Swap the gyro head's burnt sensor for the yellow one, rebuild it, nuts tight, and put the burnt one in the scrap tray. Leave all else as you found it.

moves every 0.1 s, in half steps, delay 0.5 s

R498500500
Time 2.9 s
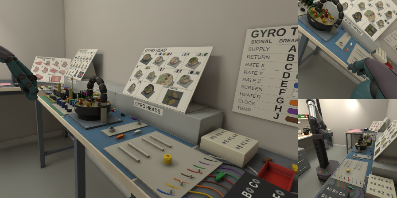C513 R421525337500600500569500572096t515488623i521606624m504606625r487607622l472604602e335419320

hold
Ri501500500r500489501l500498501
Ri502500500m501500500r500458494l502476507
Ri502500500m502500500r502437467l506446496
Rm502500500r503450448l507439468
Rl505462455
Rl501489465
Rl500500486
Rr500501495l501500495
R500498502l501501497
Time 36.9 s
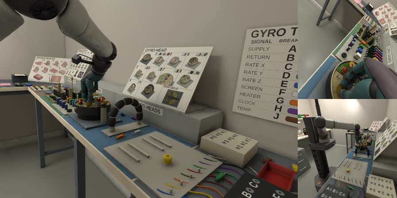C513 R437546430500600500421500561005t515537625i524557626m507558626r491540566l479539560e451475328

R500466498498442500500i502507502e476476553
R500456496500478500500m499501501e477458521
R498462496i500497499m500498499
Ri499493498m500497499
Ri498493498
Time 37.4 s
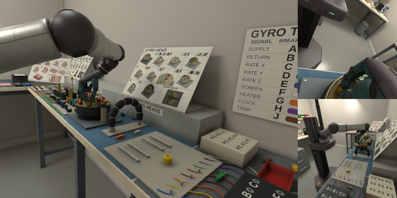C513 R437546430500600500405500467005t515537625i524557626m507558626r491540566l479539560e455489353

hold
hold
R498502498500534500500
R498508496500580498500
R500508494500622498500
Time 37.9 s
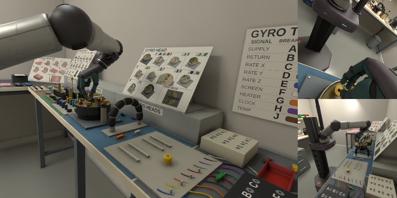C513 R437540430500600500412500453006t515537625i525559626m506557626r491540566l479539560e452485359

R500504494502638500500e500454370
R498500494502644500500
R498500496502644500500
R496498496502646500500
R496498498504644500500
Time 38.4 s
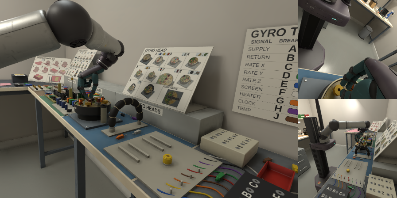C513 R437541430501600499403500478004t515537625i523556625m506557626r491540566l479539560e452483355

R496500498504642500500
R496502498504636500500
R496500498502620500500
R498498498502592498500
R500496500502568498500
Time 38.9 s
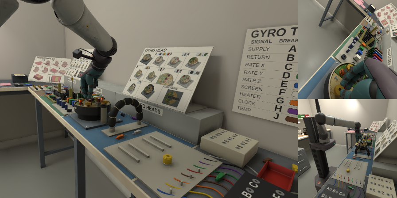C513 R437542429501600498434502575004t515537625i523556625m506557626r491540566l479539560e446468330

R500496498502556498500e405458549
R500496498502552498500
R498498498502550498500
R498496500502548498500
R498496500500548498500
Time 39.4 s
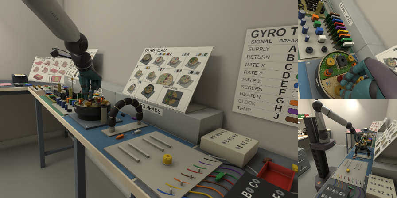C513 R436542429499600499516501599004t515537625i523556625m506557626r491540566l479539560e415441332

R500494500500548500500
R500496498500548500500
R500496498500548500500
R500496498500550498500
R500498500500566498500e483504529
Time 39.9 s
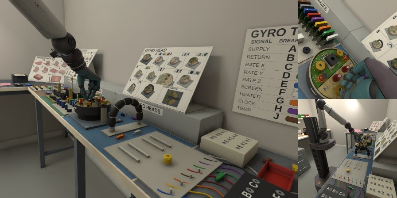C513 R436542430500600500552500585004t515537625i523556625m506557626r491540566l479539560e396434343

R500498500502588498500
R500498502502610498500
R500498502500626498500
R500500502500636500500
R498500500500642500500
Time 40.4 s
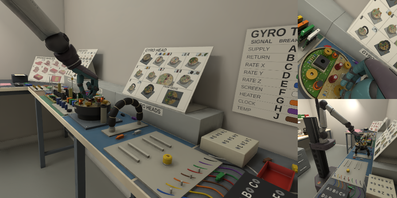C513 R436542430499600499579501561004t515537625i523556625m506557626r491540566l479539560e385433350

R498504500500644500500
R498508498498644502500
R498518498500644504500
R500528498500644504500e553572589
R500534498500608502500
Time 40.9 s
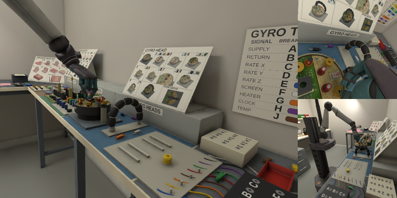C513 R437541430500600501598500479004t515537625i523556625m506557626r491540566l479539560e384436364

R500530498498524502500
R496520498500440504500
R494512498500388504500
R494512498500370504500
R496512498500366502500i501501501m500502501
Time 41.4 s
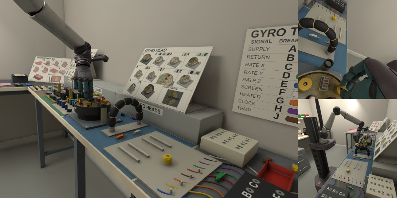C513 R437544431501600500528500404004t515537625i523556625m506557626r491540566l479539560e390449385

R496512498500364502500i501502501m500503501
R496512496500366502500
R496512496498366502500i501504502m500504502
R496512494498366502500
R496512494498372500500i502506502
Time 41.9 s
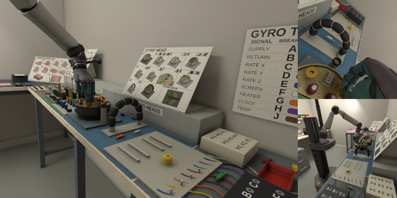C513 R437546430501600500570499429002t515537625i523555625m506554624r491540566l479539560e388446382

R496512492498392500500t500501499
R496512492498412502500t499502499i502507502m501504502
R498514494498424502500i502507502
R498514494500432502500t499500500
R498514494500440502500t500499501i501507502
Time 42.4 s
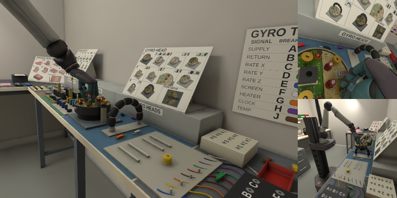C513 R437546430500600500598500520003t515536625i523553625m506555625r491540566l479539560e384436363

R500514494498446502500
R500516496498450502500
R500516496498450502500e593520453
R500516494498448502500m500504502e598528447
R500516494498436502500i502507502e622546434
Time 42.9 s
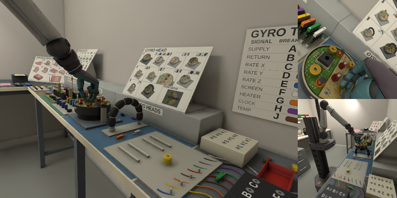C513 R436546430501600500567499574003t515538624i524555625m507556625r491540566l479539560e388434352

R500516494498422502500t501501499i502508503e648572422
R500516494498410504500e664600415
R502514494500396502500e672632425
R504514496500382502500m500504502
R504514496500372502500i502509503
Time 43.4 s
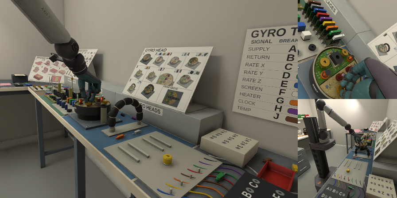C513 R436546430501600500535500594004t515537625i523555625m506556625r491540566l479539560e405436341

R504514498500368502500i502509502
R502516498498366500500
R502516500498366500500
R502514500498366500500i502507502
R502514500500366500500
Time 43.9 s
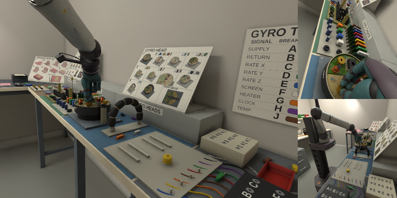C513 R437546430501600500463500593003t515538624i523556626m506557626r491540566l479539560e437457325

R500514500500366500500m500502501e502556624
R500510500500374500500
R500486500498410500500i502506502
R500462498m500501501
R500458496i502504501e484472512
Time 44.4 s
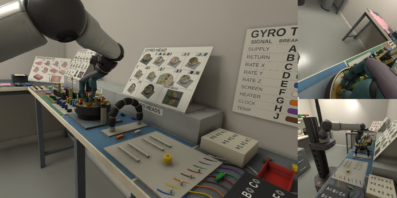C513 R437546430500600500402500520004t515538624i524557626m506557626r491540566l479539560e455482339

R498468496i499496498m500498499
Ri498494498
Rm500498499
Ri499497499
R500500498500508500500
